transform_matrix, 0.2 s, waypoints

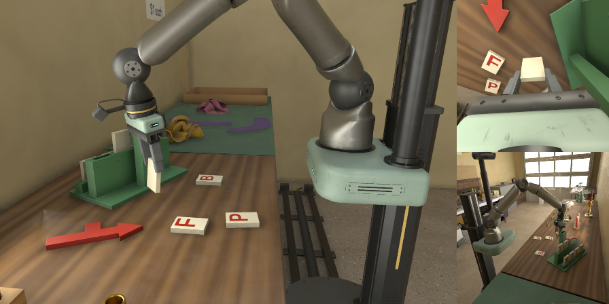R 528 249 116, -10 -12 -99, 67 -74 2, 49. Base. Camera 275 971 374, 10 -95 -30, -99 -11 0
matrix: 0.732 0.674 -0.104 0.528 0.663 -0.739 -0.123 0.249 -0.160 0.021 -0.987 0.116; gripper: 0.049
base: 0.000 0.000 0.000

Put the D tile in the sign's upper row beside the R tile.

matrix: 0.434 0.899 0.050 0.557 0.896 -0.426 -0.123 0.262 -0.089 0.098 -0.991 0.136; gripper: 0.039
